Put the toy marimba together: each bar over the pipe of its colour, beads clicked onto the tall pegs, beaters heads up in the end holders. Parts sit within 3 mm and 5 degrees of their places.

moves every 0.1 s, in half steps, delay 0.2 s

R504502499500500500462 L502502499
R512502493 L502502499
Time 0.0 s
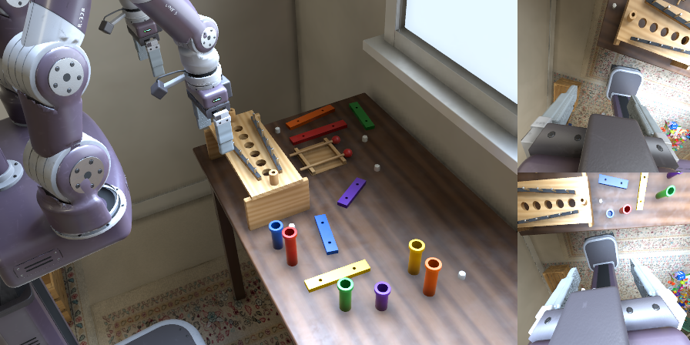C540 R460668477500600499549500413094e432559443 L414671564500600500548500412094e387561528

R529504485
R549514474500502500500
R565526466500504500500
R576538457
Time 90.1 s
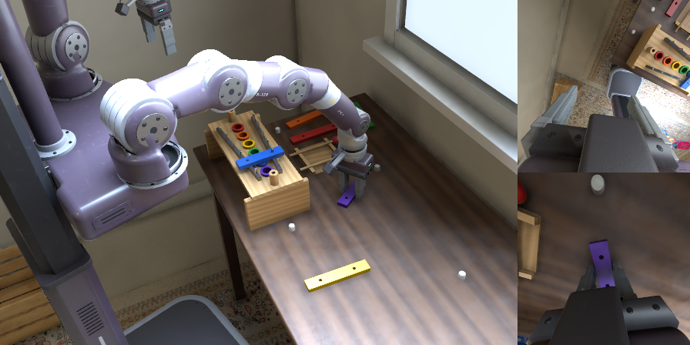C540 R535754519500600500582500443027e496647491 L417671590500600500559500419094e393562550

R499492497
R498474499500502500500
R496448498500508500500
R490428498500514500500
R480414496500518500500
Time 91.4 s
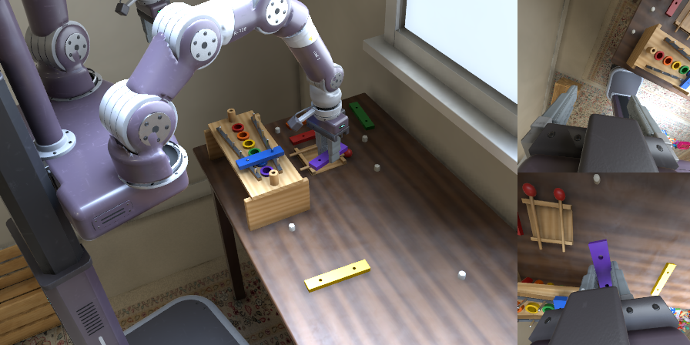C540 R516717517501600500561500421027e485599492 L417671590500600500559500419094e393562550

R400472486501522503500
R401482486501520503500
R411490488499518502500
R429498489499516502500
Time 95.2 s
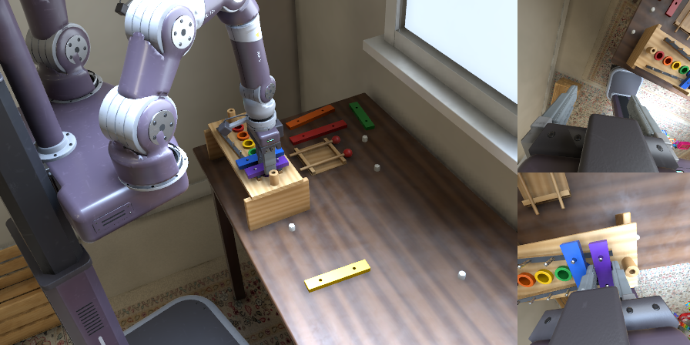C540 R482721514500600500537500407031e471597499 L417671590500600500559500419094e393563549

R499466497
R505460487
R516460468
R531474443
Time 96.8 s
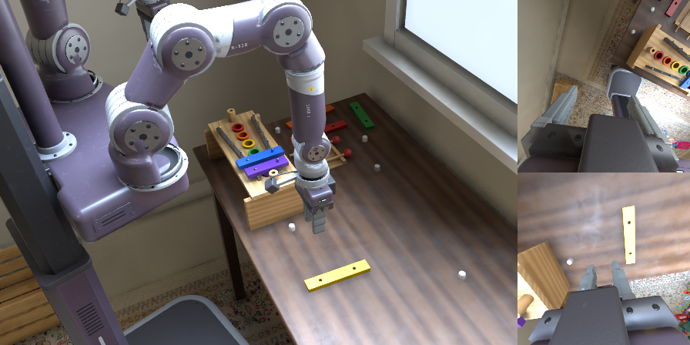C540 R509730464499600500534500406031e499604461 L417671590500600500559500419094e393563549

R530556445
R519544465
R510532481
R503522493
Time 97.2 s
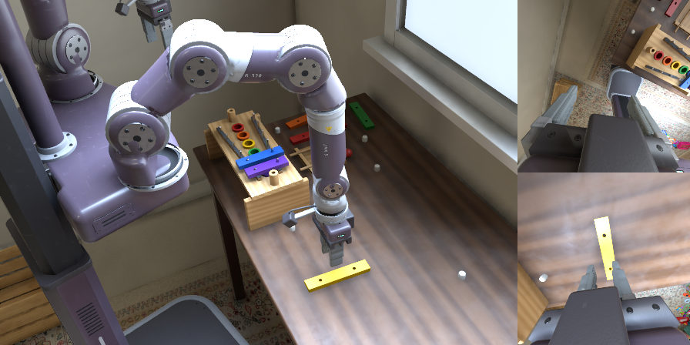C540 R516741452500600500533500406031e505615452 L417671589500600500559500419094e393563549

R499512497
hold
R498502499
R498502499500502500500
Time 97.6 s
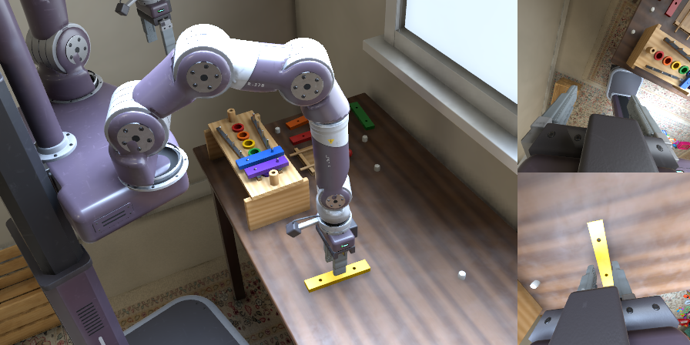C540 R516744451500600500533500405031e505618451 L417671590500600500559500419094e393563549

hold
R498502499500500500500
hold
hold
R501512503500500500517
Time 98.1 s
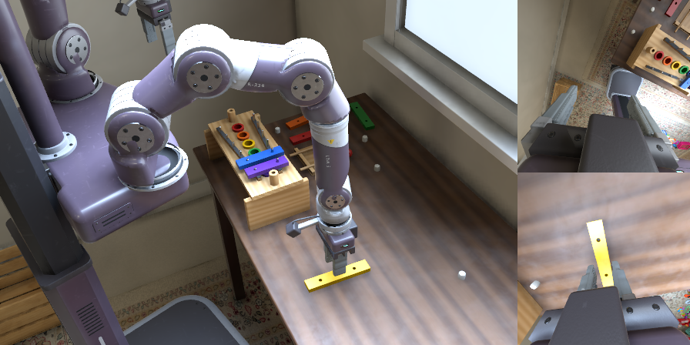C540 R516744451500600500532500405031e505618451 L417671589500600500559500419094e393563549

R503526503
R505536504
R504538502
R502534501
R500524500
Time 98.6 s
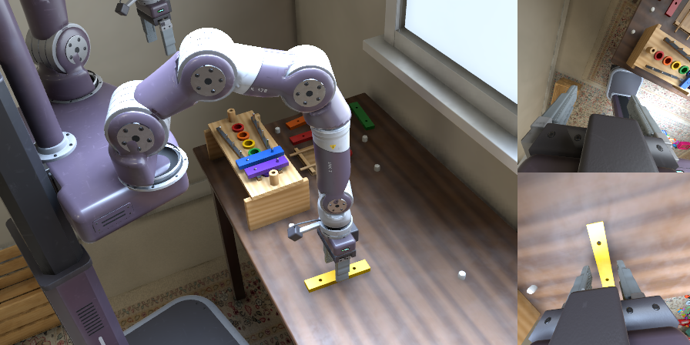C540 R517749452499600500532500405048e506624451 L417671590500600500559500419094e393563549

R497514501
R500506500
R498504499
R498502499500498500500
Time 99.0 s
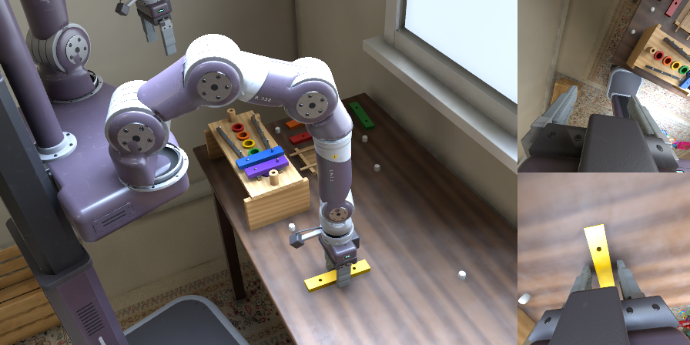C540 R517753452500600500532500405048e506628451 L417671589500600500559500419094e393563549

hold
hold
R500502500500500500460
R500502500500500500460
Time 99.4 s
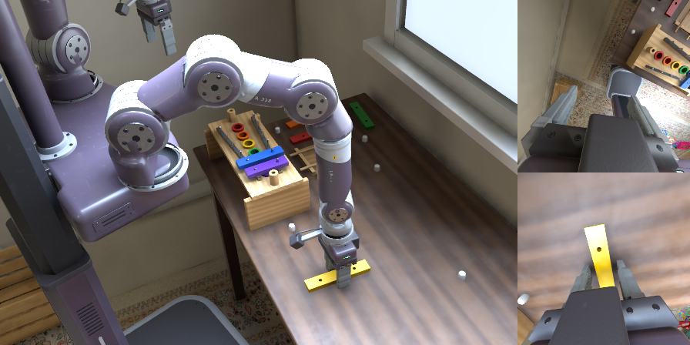C540 R517754452500600500533500406048e506628451 L417671589500600500559500419094e393563549

R498500499500500500460
R498500499501500498490
R498498499501500498490
R497480501500500500490
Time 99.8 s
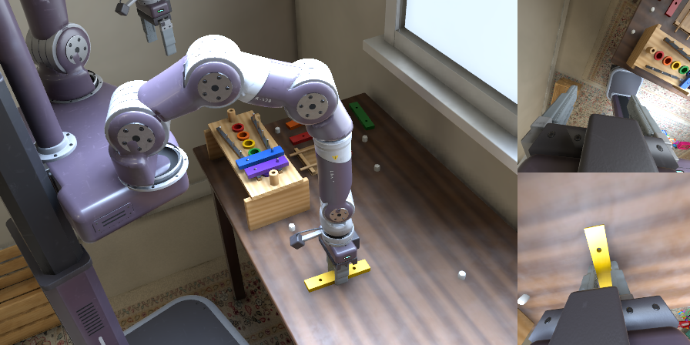C540 R518754452500600500533500406027e506628451 L417671589500600500559500419094e393563549

R495458502
R493432510
R486416522
R475410539
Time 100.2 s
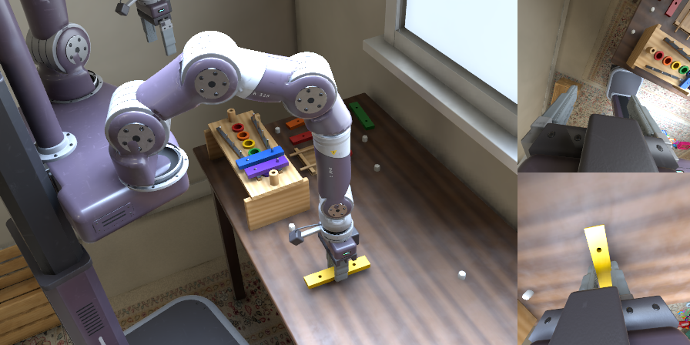C540 R517747452500600500533500406027e505619452 L417671589500600500559500419094e393563549

R465412557500498500500
R459420572
R455428581499498502500
R452438588
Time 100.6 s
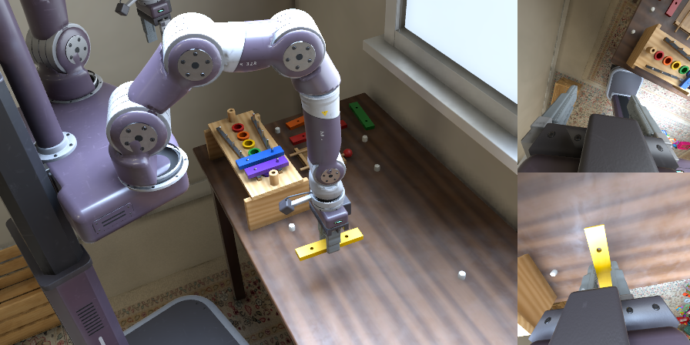C540 R512729462501600500534500406027e498601461 L417671589500600500559500419094e393563549

R448446591501498503500
R445456594
R444460596502498501500
R445466598
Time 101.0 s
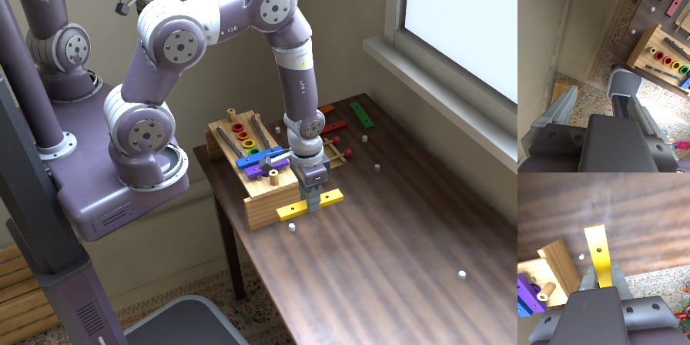C540 R503716480500600500535499406027e487590475 L417671590500600500559500419094e393563549

R442470599
R444474602501498503500
R443478604
R442484601
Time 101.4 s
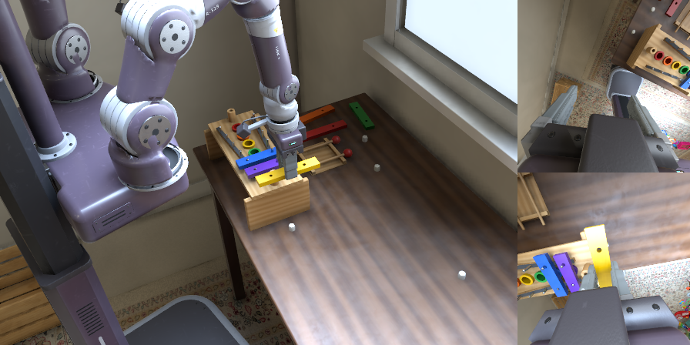C540 R492709500501600499536499407027e474585487 L417671590500600500559500419094e393563549

R442488601504498502500
R443492604
R444498602502498501500
R447508593
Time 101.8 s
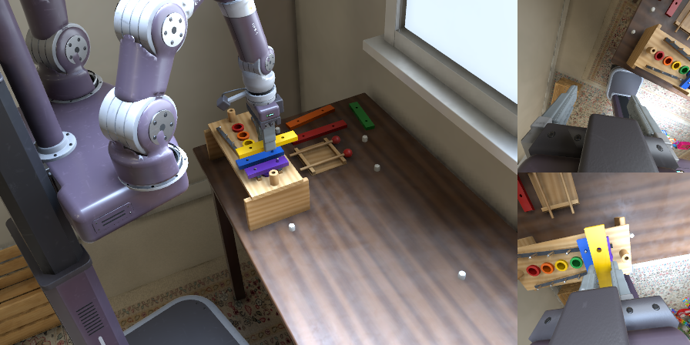C540 R480705521500600500537499407027e463585498 L417671590500600500559500419094e393563549

R456516579
R469522557
R481526533
R490526513502498501500
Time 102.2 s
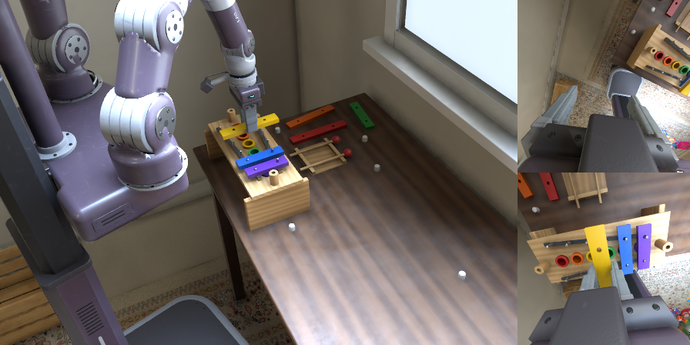C540 R471707540501600499538499407027e457591506 L416671590500600500559500419094e393563549

R497520503
R500514500
R501510498
R499508497
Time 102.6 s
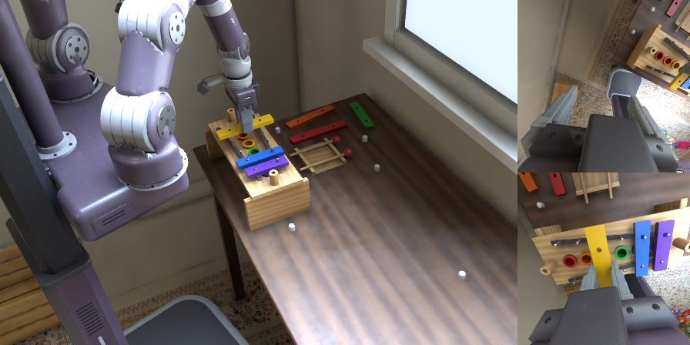C540 R469711543500600500538500408027e456595509 L417671590500600500559500419094e393563549

hold
hold
hold
hold
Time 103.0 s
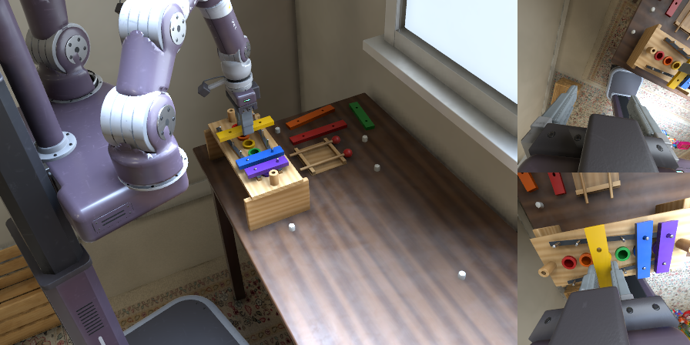C540 R469712543500600500538500408027e456595509 L416671590500600500559500419094e393563549

hold
hold
R502502496
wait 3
R503508497
R505516498500502500500
R504516500
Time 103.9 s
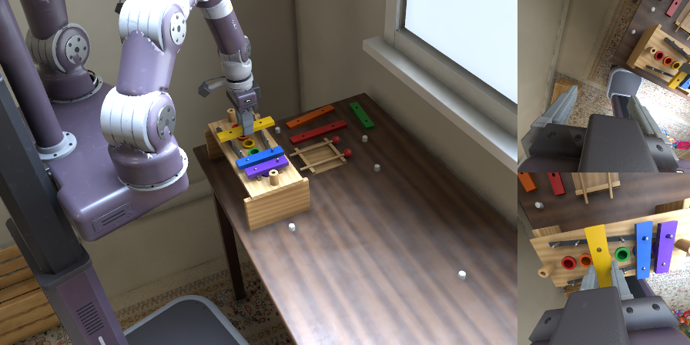C540 R470713543500600500538500408027e457596509 L416671590500600500559500419094e393563549

R503512499
R501512498
R499514497
R499514497
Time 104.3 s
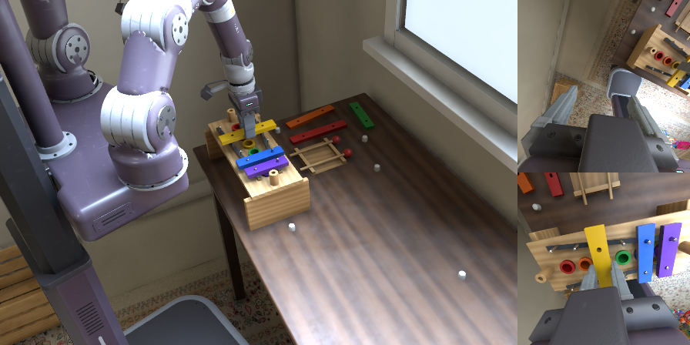C540 R470716543500600500538500407027e458598510 L416671590500600500559500419094e393563549

R499518497
R501520498
R501520498
R499516497
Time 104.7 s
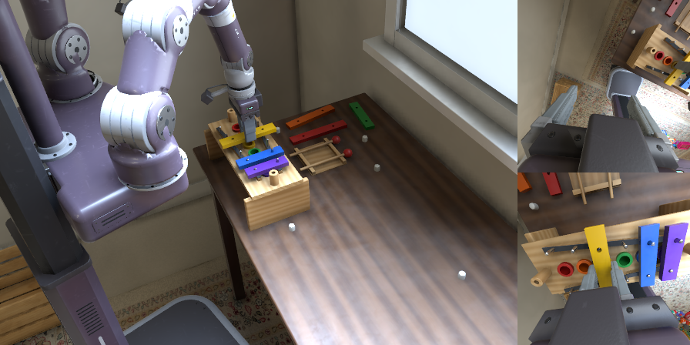C540 R470719543500600499538500407027e458601511 L417671590500600500559500419094e393563549

R499512497
hold
hold
hold
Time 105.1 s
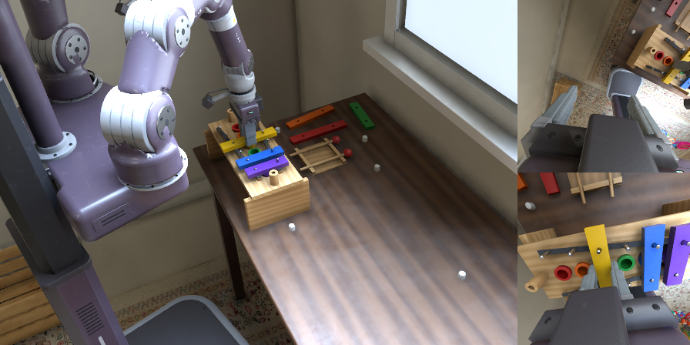C540 R470722543500600500538500407027e458603512 L416671590500600500559500419094e393563549

R499502497502500501521
hold
R500502496500500500500
hold
R501496498
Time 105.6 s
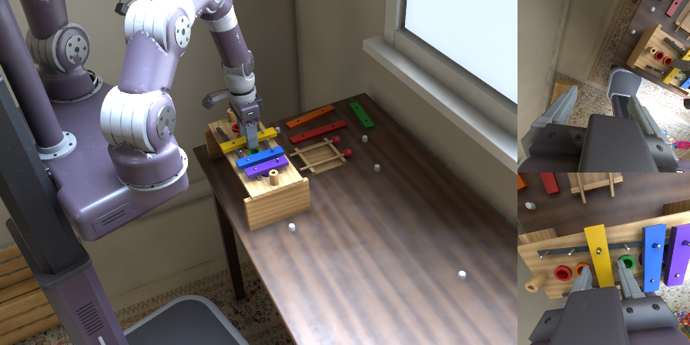C540 R470722543500600500537500407048e458603512 L416671590500600500559500419094e393563549

R501488498
R499476497
R499466497
R501452498
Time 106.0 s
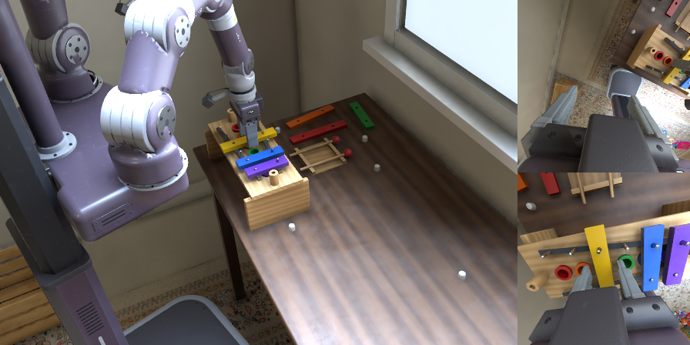C540 R470720543500600500538500407048e458601511 L416671590500600500559500419094e393563549

R499442497
R499448497
R499470497
hold
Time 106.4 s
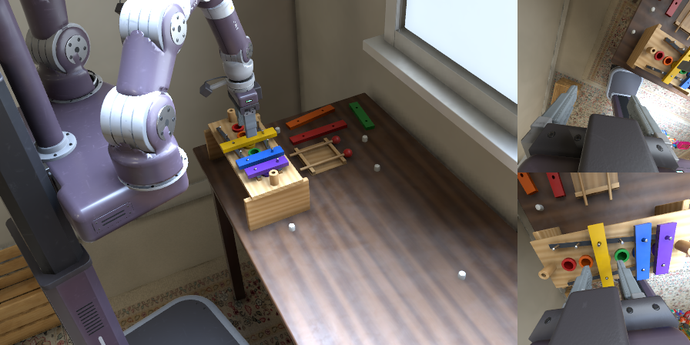C540 R470709543500600500538500407048e457592507 L416671590500600500559500419094e393563549

hold
hold
B502498497
B506493489
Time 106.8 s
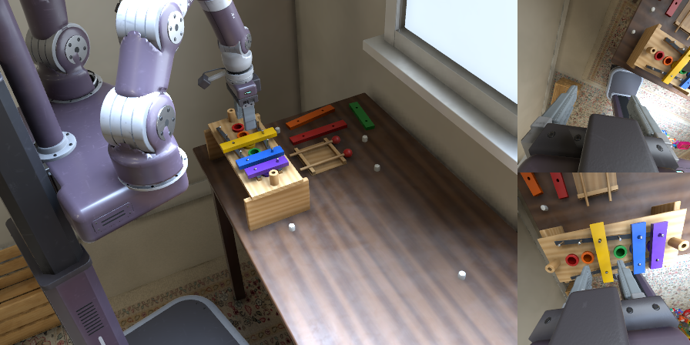C540 R470707543500600500538500407048e456591507 L417671590500600500559500419094e393563549

B513486478
B520478465
B526470454
B532463443
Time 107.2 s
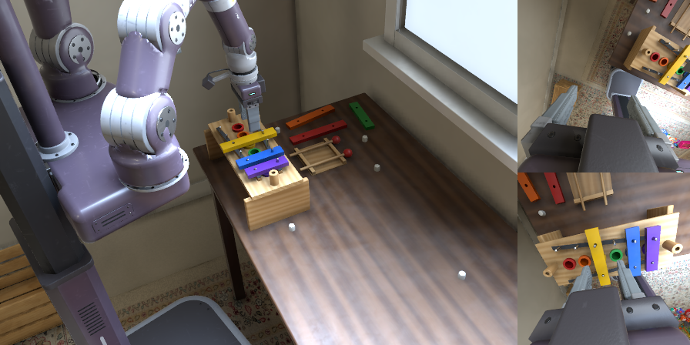C540 R477706538500600500534500406048e465591502 L425671588500600500556500417094e404563547

B536458435
B539453428
B541450424
B543448420
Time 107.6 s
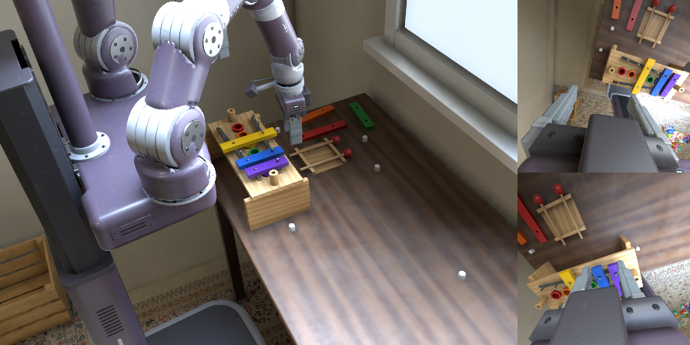C540 R508707518500600500517500401048e491591482 L466671575500600500541500409094e439563538

B543448419
B543447420
B542449423
B539453428
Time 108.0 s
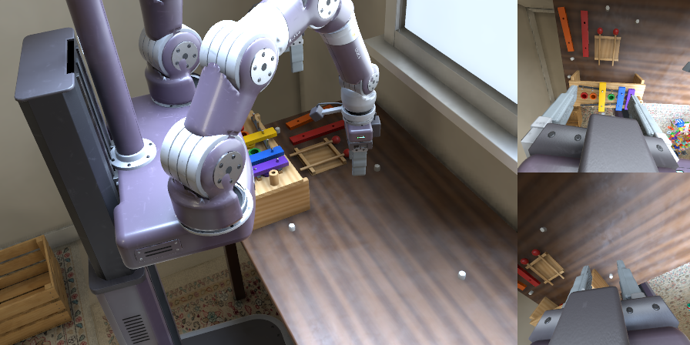C540 R542707483500600500494500400048e517591452 L514671548500600500518500402094e479563518

B535458435
B531463443
B526471454
B520478464
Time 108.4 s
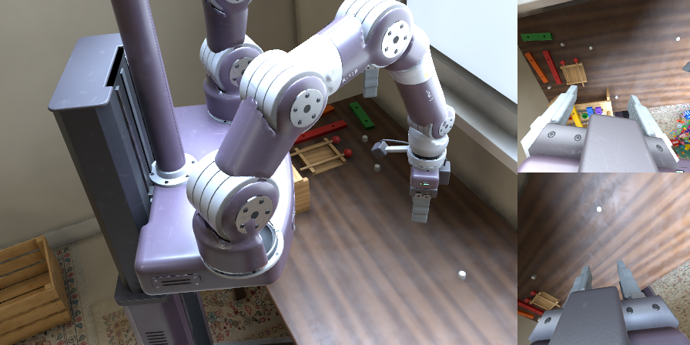C540 R564707445500600500474500403048e532591422 L550671515500600500498500400094e508563495

B513485476
B506493489
hold
hold
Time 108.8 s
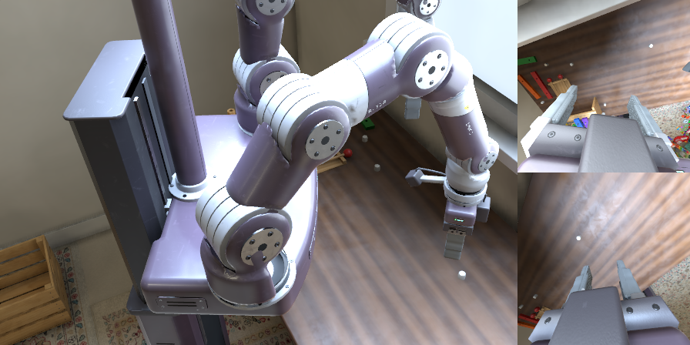C540 R572707427500600500465500406048e537591410 L564671498500600501489501401094e518563484

hold
R501502497
hold
hold
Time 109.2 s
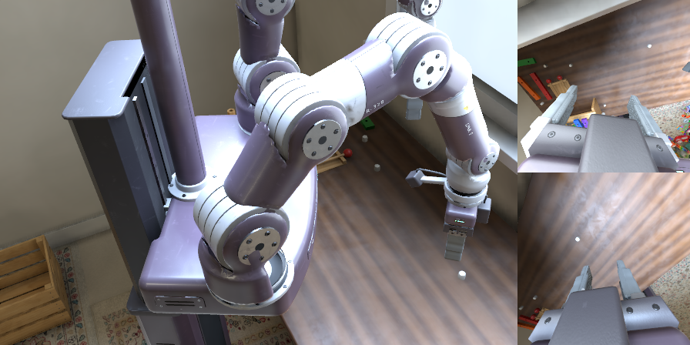C540 R571707428500600500465500406048e537591410 L563671499500600500489500401094e519563484

hold
hold
L488504515500498500460
L480508533500494500460
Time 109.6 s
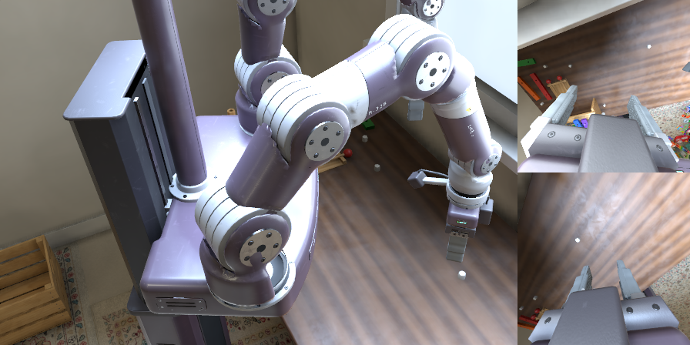C540 R572707427500600500465500406048e537591410 L564671498500600500489500401094e519563484

L469522556500492500468
L461536569500490500500
L454550580502488499500
L452556585502488499500
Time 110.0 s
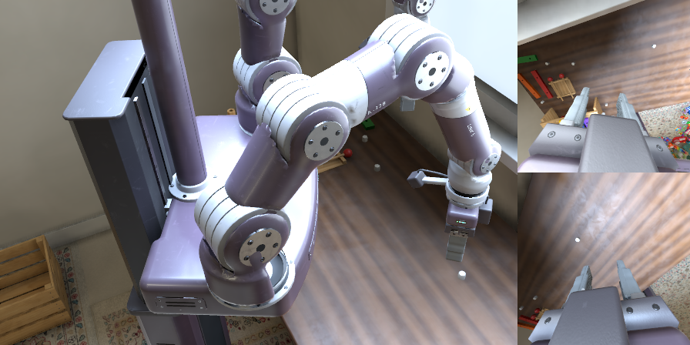C540 R572707427500600500465500406048e537591410 L560674507500600500493500400048e519564490

L450560588503486501500
L450560588503486501500
L452562585503486501500
L452564585502486499500
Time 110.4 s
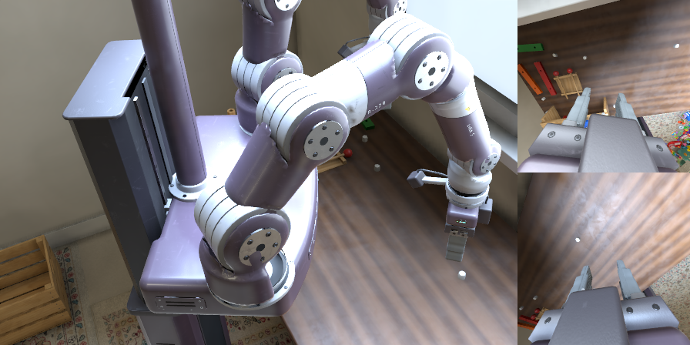C540 R572707428500600500465500406048e537591410 L550686525500600499503499400048e521571503

L452566587502486499500
L452566585503488501500
L454566584503488501500
L455566584504486501500
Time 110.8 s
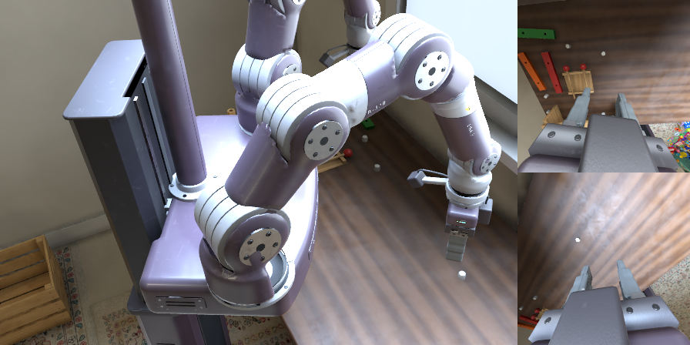C540 R572707428500600500465500406048e537591410 L541699544500600499512499401048e520582520

L454568584504486499500
L455570582502486499500
L455572582503486501500
L457574581503488501500
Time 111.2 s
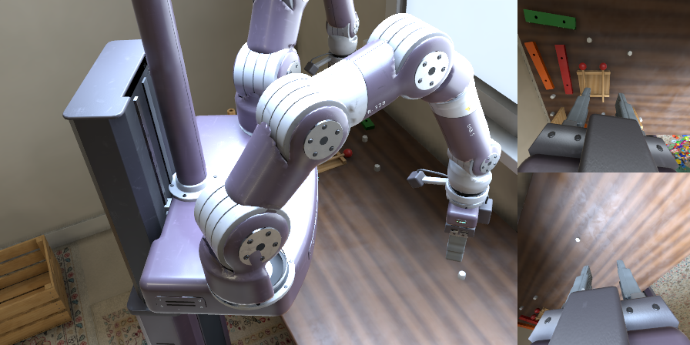C540 R572707428500600500465500406048e537591410 L532713561501600499522499402048e516596534

L458576579502488499500
L459576576502486499500
L465570563504488501500
L474558545504492501500
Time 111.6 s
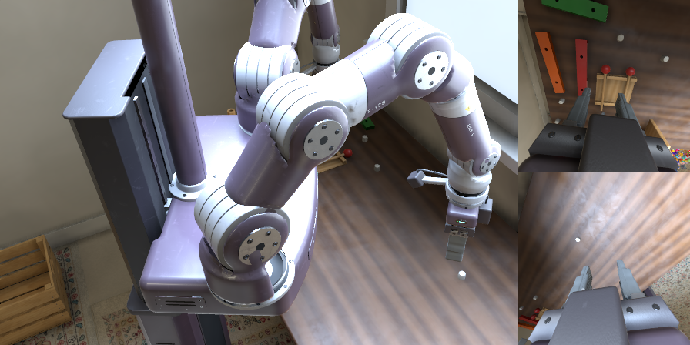C540 R572707428500600500465500406048e537591410 L523728578501600498531498405048e510615545

L484542527503494501500
L492528513502496499500
L498514505
L498506501
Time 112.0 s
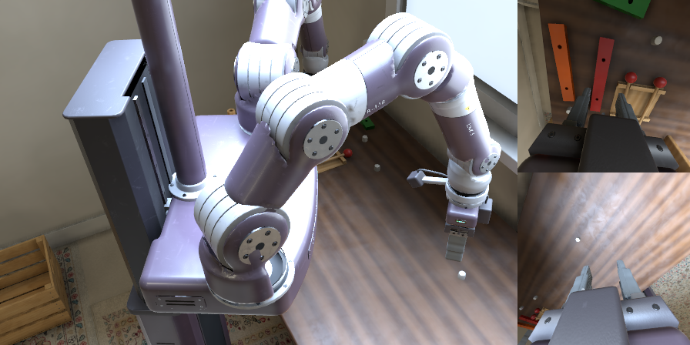C540 R571707428500600500465500406048e537591410 L519739587500600499537499407048e508626548

hold
hold
hold
L501512502
L501524504
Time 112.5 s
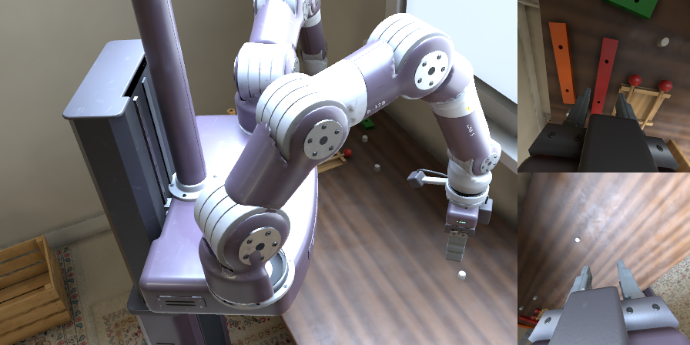C540 R571707428500600500465500406048e537591410 L519740587500600500537500407048e508626548

L502534506
L505538507
L504540505
L501536502
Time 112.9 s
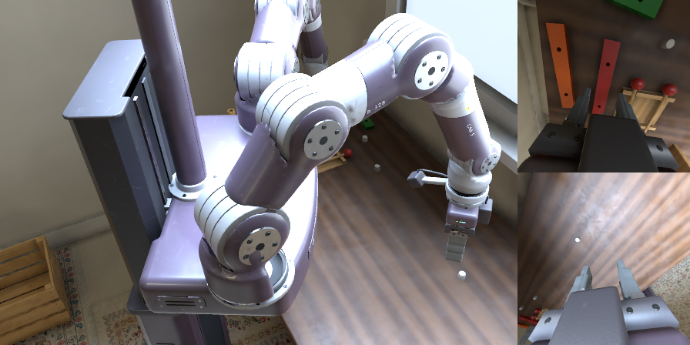C540 R571707428500600500465500406048e537591410 L519745588500600500537499407048e508633549

L498528501
L497520499
L499512498
L499506498
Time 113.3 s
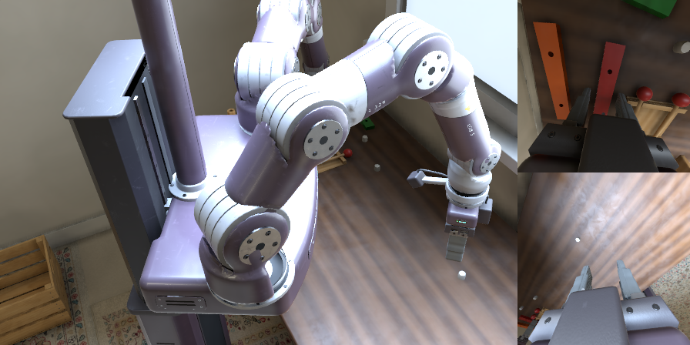C540 R572707428500600500465500406048e537591410 L520752589500600500537500407048e508640549

hold
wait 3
L497502497
hold
hold
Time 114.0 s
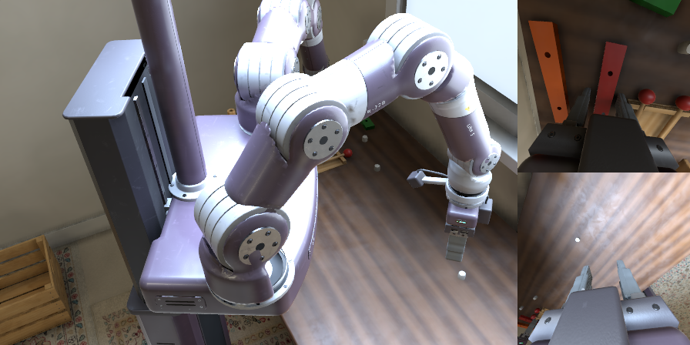C540 R571707428500600500465500406048e537591410 L520753589500600500537500407048e508640549

hold
L499500498500500500460
L499500498500500500460
L497500499500500500460
hold
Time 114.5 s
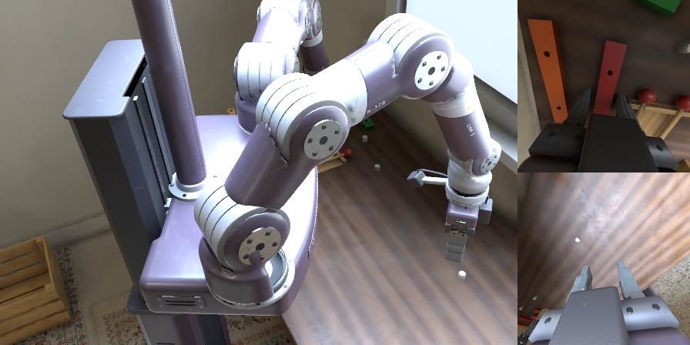C540 R571707428500600500465500406048e537591410 L519753589500600500537500407028e508640549

L497490499
L499472498
L497448497
L490426495
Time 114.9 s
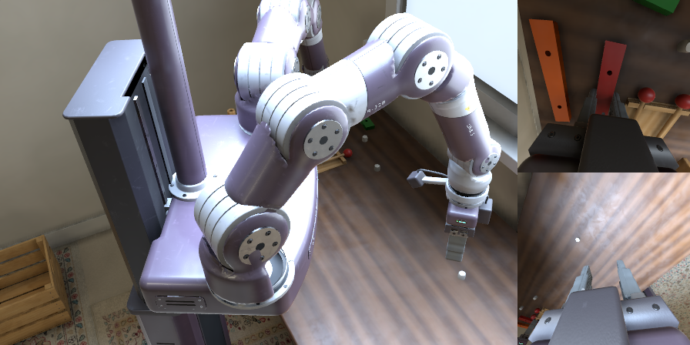C540 R572707428500600500465500406048e537591410 L519751589500600500537500407027e508638549

L480412490
L469406485
L456408477
L444412473
